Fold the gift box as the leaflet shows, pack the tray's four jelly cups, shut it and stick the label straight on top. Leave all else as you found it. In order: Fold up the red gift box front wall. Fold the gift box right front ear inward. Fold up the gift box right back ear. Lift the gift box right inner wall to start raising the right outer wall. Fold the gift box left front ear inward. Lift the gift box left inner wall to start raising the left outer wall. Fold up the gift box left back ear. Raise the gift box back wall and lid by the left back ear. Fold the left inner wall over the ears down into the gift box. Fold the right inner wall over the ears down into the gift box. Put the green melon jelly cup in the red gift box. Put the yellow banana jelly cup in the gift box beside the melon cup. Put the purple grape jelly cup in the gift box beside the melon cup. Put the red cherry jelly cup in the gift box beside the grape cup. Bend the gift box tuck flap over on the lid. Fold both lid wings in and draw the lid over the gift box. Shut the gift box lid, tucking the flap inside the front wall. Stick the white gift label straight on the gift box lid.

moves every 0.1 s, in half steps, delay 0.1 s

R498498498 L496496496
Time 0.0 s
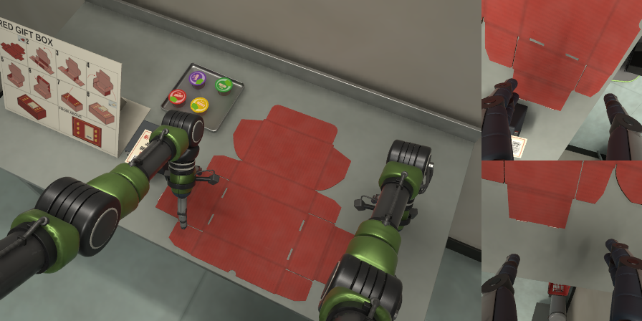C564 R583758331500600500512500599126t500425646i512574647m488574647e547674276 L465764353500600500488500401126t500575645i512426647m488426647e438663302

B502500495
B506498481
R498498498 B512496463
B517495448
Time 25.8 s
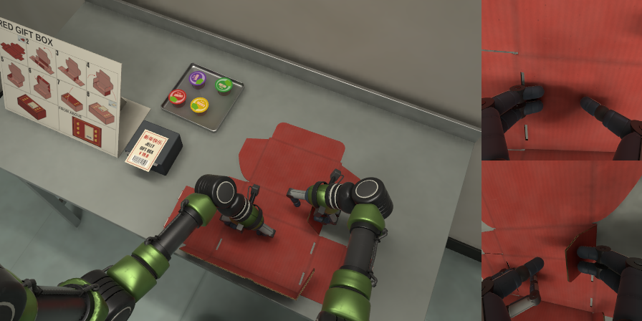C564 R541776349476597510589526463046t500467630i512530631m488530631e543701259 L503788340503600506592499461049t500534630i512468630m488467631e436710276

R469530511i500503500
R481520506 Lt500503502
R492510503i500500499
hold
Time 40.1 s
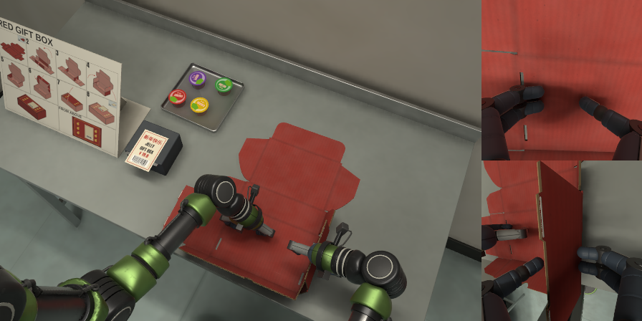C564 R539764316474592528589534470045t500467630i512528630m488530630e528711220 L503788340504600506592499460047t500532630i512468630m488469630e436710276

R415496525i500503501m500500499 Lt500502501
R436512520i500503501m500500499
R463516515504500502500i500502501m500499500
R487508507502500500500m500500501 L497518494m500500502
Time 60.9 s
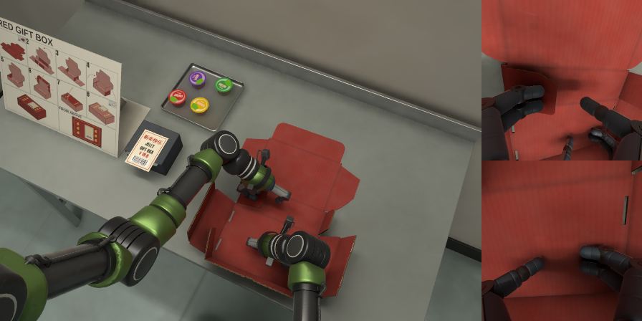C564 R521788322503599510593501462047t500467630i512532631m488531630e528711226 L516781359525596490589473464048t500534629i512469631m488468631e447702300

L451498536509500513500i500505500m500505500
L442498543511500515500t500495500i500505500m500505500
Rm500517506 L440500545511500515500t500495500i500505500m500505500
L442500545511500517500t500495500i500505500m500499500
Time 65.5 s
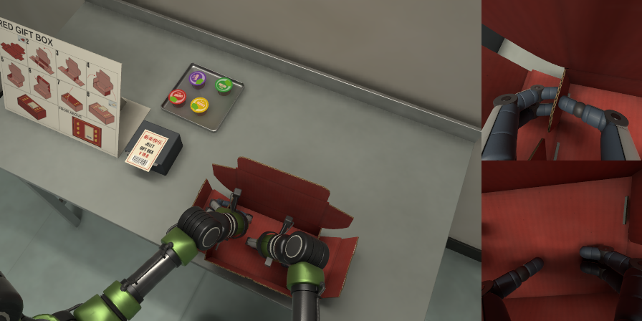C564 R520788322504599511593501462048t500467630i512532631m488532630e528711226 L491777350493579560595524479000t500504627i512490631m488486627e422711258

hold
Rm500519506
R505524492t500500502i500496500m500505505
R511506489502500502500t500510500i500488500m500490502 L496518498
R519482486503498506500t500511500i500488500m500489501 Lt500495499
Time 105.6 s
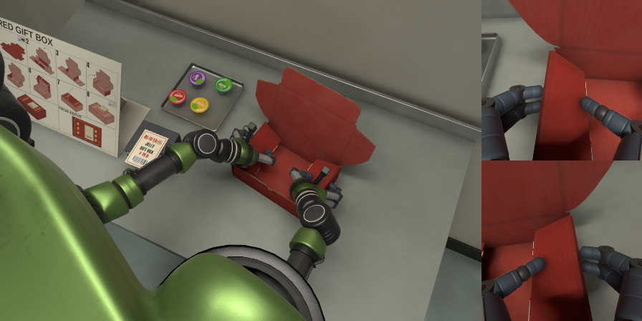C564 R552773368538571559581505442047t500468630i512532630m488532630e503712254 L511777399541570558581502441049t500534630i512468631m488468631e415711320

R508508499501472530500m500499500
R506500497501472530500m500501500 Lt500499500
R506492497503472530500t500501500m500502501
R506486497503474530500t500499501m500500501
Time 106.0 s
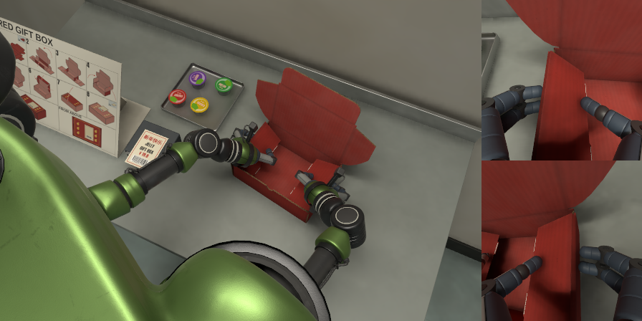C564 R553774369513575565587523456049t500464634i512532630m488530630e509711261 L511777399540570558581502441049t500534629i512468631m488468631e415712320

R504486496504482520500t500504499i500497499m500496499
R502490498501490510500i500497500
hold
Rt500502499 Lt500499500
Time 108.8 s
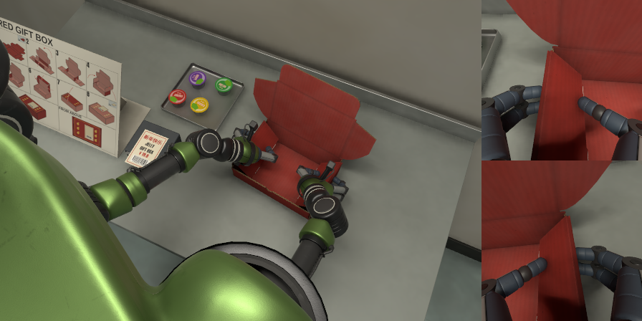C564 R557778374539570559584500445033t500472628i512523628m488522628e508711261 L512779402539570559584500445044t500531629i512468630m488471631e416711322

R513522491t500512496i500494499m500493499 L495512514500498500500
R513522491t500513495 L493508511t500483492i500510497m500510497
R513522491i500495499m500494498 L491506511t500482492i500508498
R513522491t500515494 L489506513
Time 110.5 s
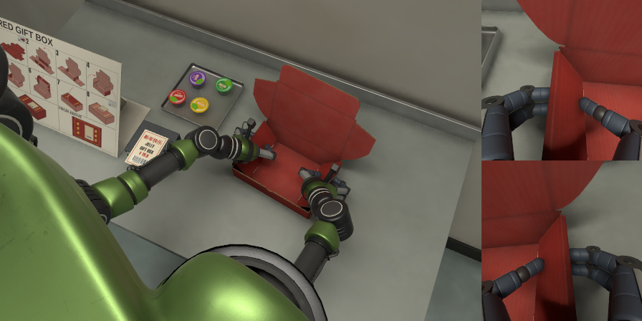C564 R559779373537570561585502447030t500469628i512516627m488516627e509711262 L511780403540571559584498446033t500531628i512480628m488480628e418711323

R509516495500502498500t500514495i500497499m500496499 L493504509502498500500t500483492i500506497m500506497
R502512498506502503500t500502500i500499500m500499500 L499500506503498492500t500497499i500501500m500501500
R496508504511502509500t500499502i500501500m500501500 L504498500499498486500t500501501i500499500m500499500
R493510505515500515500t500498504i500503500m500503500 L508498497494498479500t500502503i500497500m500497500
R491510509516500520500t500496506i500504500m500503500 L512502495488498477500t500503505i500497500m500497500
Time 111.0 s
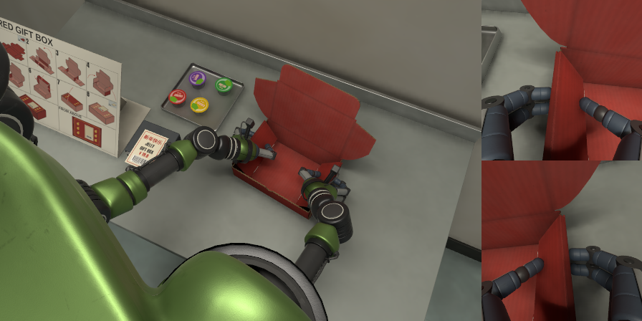C564 R558779373536569563584506446032t500468628i512517627m488517628e509711262 L511780404543569559584494446036t500532628i512479628m488479629e417712323

R491512507516500522500t500497506m500502500 L510506495486500477500
R493510507514500521500t500498504i500502500 L510508497486500479500
R491512505512500519500t500500503 L508510497488500481500
R494514503511500515500m500495499 L506512497491500485500m500505499
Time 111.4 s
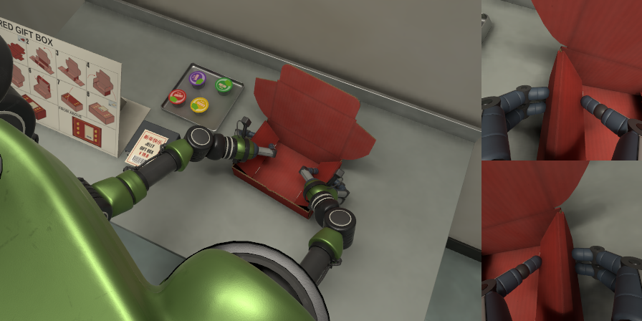C564 R557780375527567569582521447043t500463635i512521628m488525628e510711263 L513780403551567554583479448044t500535633i512476628m488472629e418711323

R494518503 L506516497495500490500i500501499m500508499
R494520503m500491498 L506518497t500499498i500498502m500501501
R494520503504498502500t500501500i500502503m500498501 Lt500498500i500500502
Rt500506498i500499501m500497500 Lt500494499i500503501m500504500
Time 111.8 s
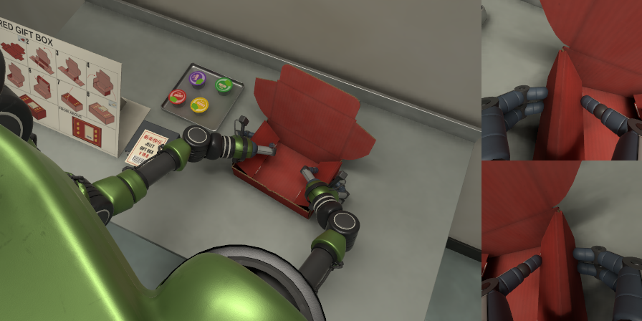C564 R557781375524566571580527447044t500463636i512523628m488527629e512710265 L513781403554566552582472450046t500535633i512474629m488469630e419711325

Rt500511497i500496500m500494499 L504516496t500491498i500506499m500508499
Ri500495499 Lt500491497i500507498m500508498
hold
Rt500503498i500496499m500494499 Lt500498500i500505499m500506499
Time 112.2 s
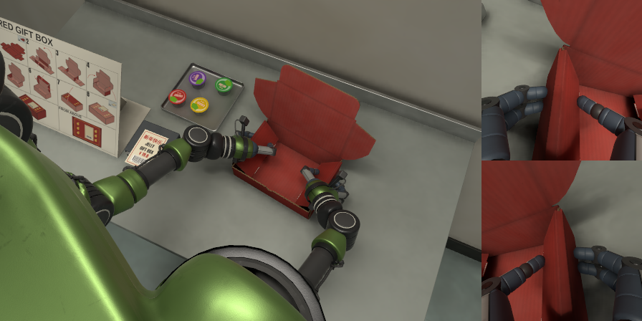C564 R557781375523567570580527447039t500469635i512524629m488528630e512711265 L513781403554567551582472450040t500528631i512474630m488469630e419711325

Rt500501499i500497499m500495499 Lt500502501i500503499m500504499
R496516502504498496500t500506497i500494498m500492498 L504514498504504498500t500497499i500506498m500508498
R500514500497498490500t500516493i500488495m500486495 L498514502509504509500t500487494i500513495m500514495
R502512498491498483500t500524487i500483492m500481492 L493512505513504515500t500479488i500518492m500520492
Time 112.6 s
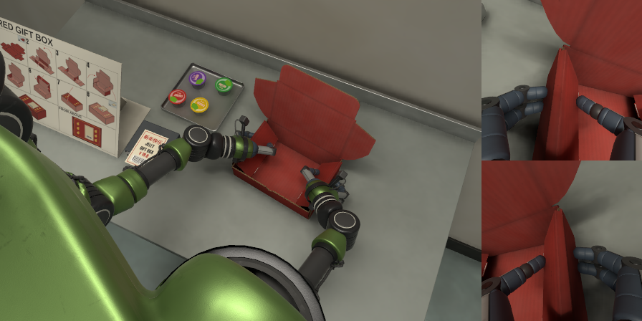C564 R557781375523568570581527447038t500470634i512523629m488528630e512711265 L513781403554567551582472450039t500528631i512474630m488469630e419711325

R504510498492500481500t500521489 L493510505515504515500
R504508496496500482500t500522481i500477490m500476490 L493506505513504513500t500481485i500523490m500523491
R504504496495500484500t500522482i500477491m500477491 L491502505513504511500t500481486i500522491
R507500495495500484500t500523482 L491500505513502509500i500522491m500520492
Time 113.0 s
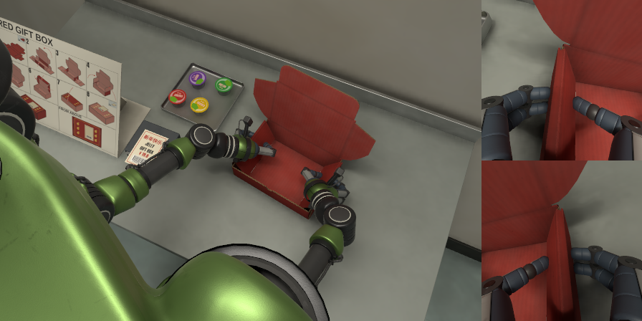C564 R558782374530570565583515446027t500476631i512519629m488521629e511711264 L512782404546570554584485448026t500521628i512479629m488477629e419711324

R507498495497498484500m500482491 L491496505513504509500i500520491
R507496495497498484500m500483491 L490496505511504509500
R507496495497498486500 L490494505511502509500
R507496493497498486500 L490496505511502509500m500514492
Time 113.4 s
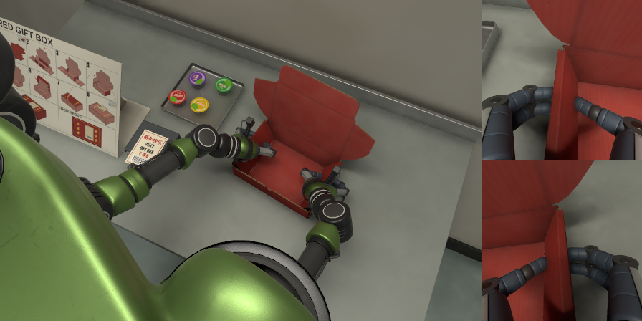C564 R559782374536571561583505445025t500474630i512515630m488516630e509711263 L511782405541570558584494447024t500524628i512483630m488482630e418712324

R507498493497498488500t500524485m500486492 L490496503509502509500
R507498493
hold
R509500495498498496500
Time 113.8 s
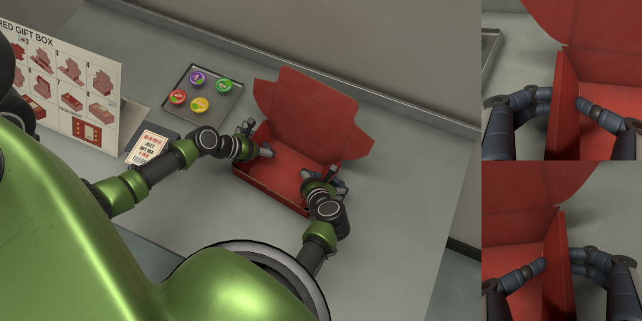C564 R559781374539570560584500445024t500473629i512514630m488514629e509711262 L511781405539570560584499446024t500525628i512484630m488483629e417711323

R509500495
hold
hold
R502504498506500503500t500524487i500484489m500489493 L498504504501502494500t500479489i500516490m500510494
R496508502513500509500t500520491i500487491m500491495 L502508502497502486500t500483492i500513491m500507495
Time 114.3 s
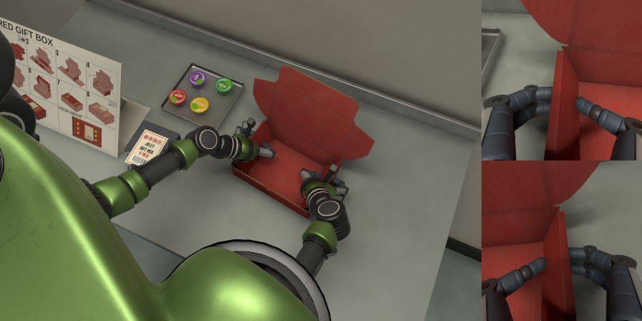C564 R559781374539570560584500445024t500472629i512514630m488514629e509711262 L511781405539570560584499446024t500525628i512484630m488483629e417711323

R496514502513500507500t500516494i500489493m500494496 L502512502501502486500t500487496i500510494m500505497
R498518500512498499500t500512496i500491494m500495497 L500516502505502490500t500491498i500509495m500504498
R500522498510498495500t500509497m500495497 L498520502511502493500t500493498i500508495m500504498
R500524496511498493500t500510495i500493497m500494498 L496524504t500492496i500507497
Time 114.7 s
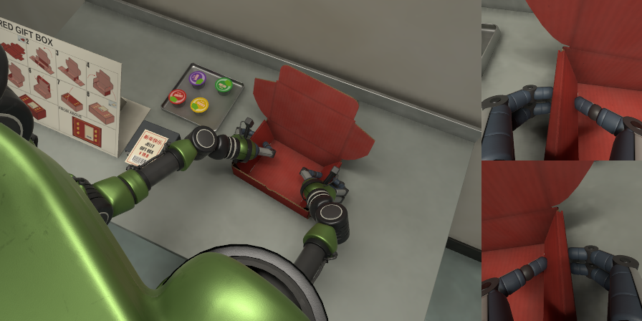C564 R559781374538568563583506444025t500473630i512515630m488517629e509711263 L511781405543568559584493447025t500524629i512482630m488481629e418711324

R500526496511496493500t500509495m500495498 L496524504510504495500t500493497i500506498m500504499
R502526496511496491500t500509496i500494498 L496524504509502495500t500494497
Rt500508497m500496499 Lm500503500
L494528501t500494498i500505498
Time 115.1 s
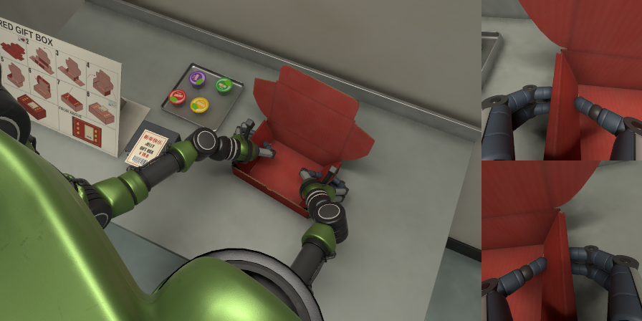C564 R559781374541566563584501445026t500473629i512515631m488516629e509711263 L511781406542566562584498445026t500525628i512482630m488482629e419711324

Lt500494498m500502499
Ri500494497
Rt500508497m500497499
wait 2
R498520496515500511500t500506498i500496498m500498499 L496520500495500486500t500496499i500503499m500501500
R496514498519500516500t500505498 L496514498494500481500t500497499m500499500
R494508499522500520500i500497499m500499500 L498508496490500475500i500502499
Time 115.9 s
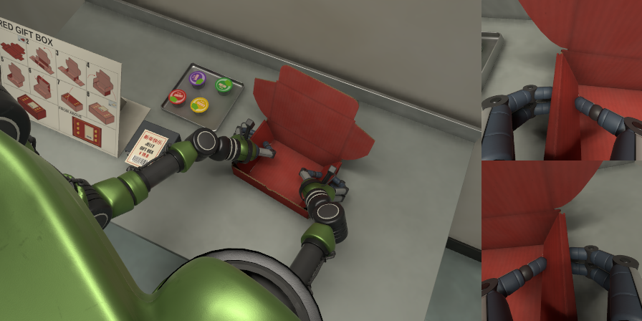C564 R559781374540566563584501445026t500472629i512515631m488516630e509711263 L511781406542566562584497446026t500525628i512482631m488482629e418711324

R494506501522498520500t500504499m500499500 L502506496488502473500t500498500
R492508501521496514500 L503508494492502475500
R492514501519496510500i500497499 L502512496498504480500t500499500
R492520501t500502500 L502520496i500503499m500502500
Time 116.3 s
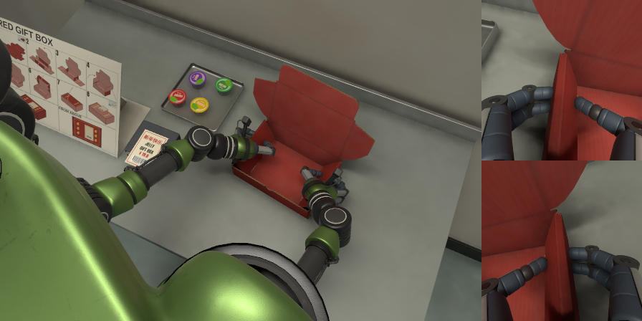C564 R558781375534567567581515444027t500473629i512517631m488519630e510711263 L512781405548566558584484449028t500525629i512481631m488478630e418712323

R494526501 L502524496i500503499
R494528501m500495499 L502528496
R494530501 L500530496
hold
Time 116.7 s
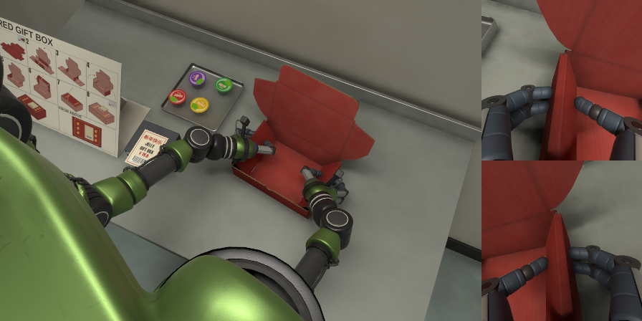C564 R558781375533566568580518444028t500474629i512517631m488521631e510711264 L512781405549565557584481449029t500525629i512480631m488477630e419711324

hold
Ri500496499
hold
hold
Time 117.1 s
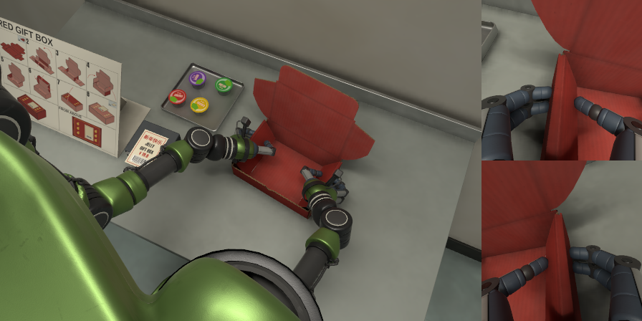C564 R558781375533566568581516444028t500474629i512518631m488520631e510711264 L512780405549564559584484448029t500525629i512480631m488477630e419711324

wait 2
R494522499508496501500t500501500i500498500m500498500
R496514498502496498500t500499500i500499500m500499500
R498504498499494494500t500498500i500502500m500502500
R500494498499494488500t500497500i500503500m500503500
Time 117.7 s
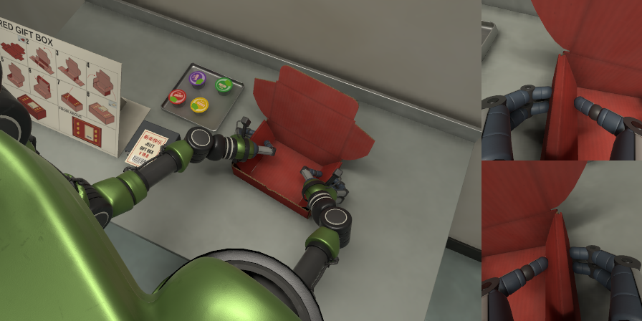C564 R558781374533567566581515444028t500474629i512518631m488520631e510711264 L512780405549564559584484448029t500525629i512480631m488477630e418711324

R502494498501496490500t500496500i500504500m500504500
R502488498501498494500t500492504i500512500m500509500
R499456490492502499500t500485514i500518508m500515508
R498424482482508504500t500486514i500515507
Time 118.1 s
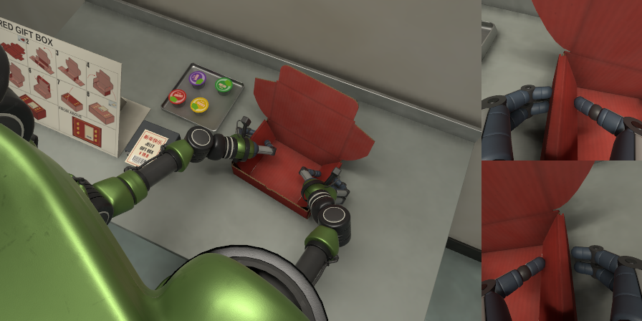C564 R558780374535567565583510445039t500468630i512523632m488525631e509711262 L512780406549564559584484448029t500525629i512480631m488477630e418712324

R500424480476514516500t500489511
R504448480479520530500t500494505 L499530492
R505474486484526541500t500501500
R507486491488528545500t500505497
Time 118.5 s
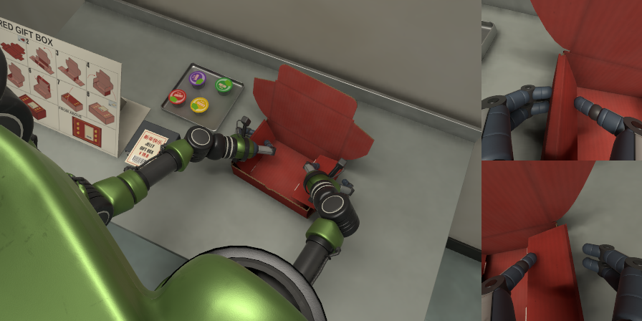C564 R558768370533577554578510438068t500452645i512538638m488538639e506711259 L512781406549565558583484447029t500525629i512480631m488477630e418711324

R507492493488528545500
R507492491488528547500
R507494491488528547500t500505497i500499500m500499500
R509494489490528547500t500514498i500491498m500491498
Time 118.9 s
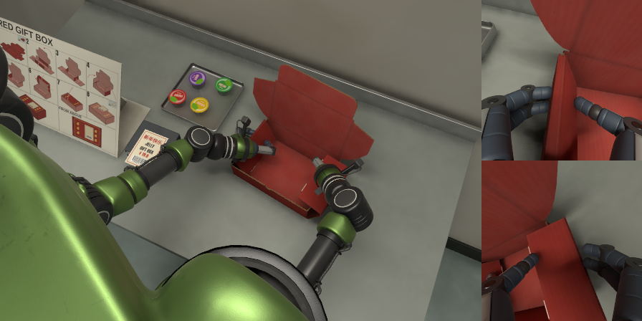C564 R558766367518588543561525425064t500457643i512538638m488538639e509711261 L512781406549565558583483447029t500525629i512480631m488477630e418711324

R507494489490528547500t500523495i500485496m500484496
R509494489490528547500t500520495i500485495m500484495
R509496491488528547500t500491498i500508502m500507501
R509498491488528547500m500515503
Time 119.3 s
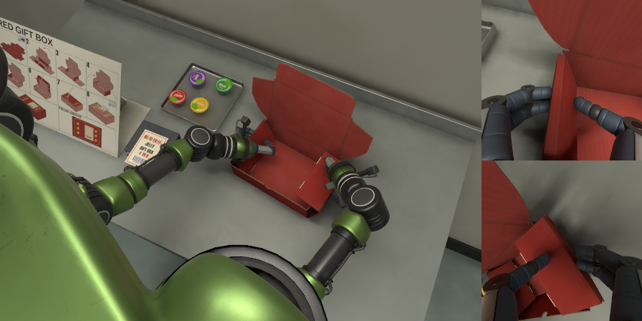C564 R559764364497593536537535414031t500477638i512525635m488526636e512711264 L512781406550565558583483447029t500524628i512480631m488477630e418711324

R509500489488528547500t500485500m500516503
R511502489490528545500t500494499m500505501
R511504491490528545500
R511504493490526547500m500498500
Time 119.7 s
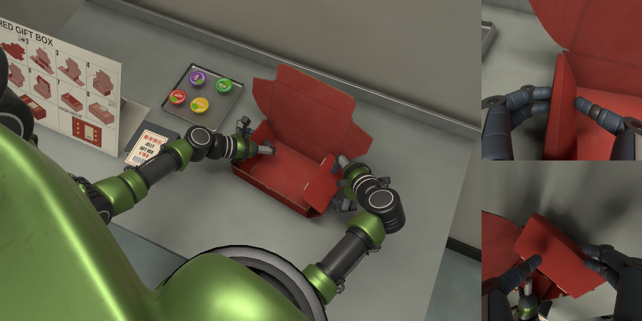C564 R560764362475592532511535407060t500462638i512537639m488540639e516710267 L512781406550565558583483447029t500525629i512480631m488477630e418711324

R511506493488526547500
R511508493488528547500
R511510493488528545500
R513512493490528545500
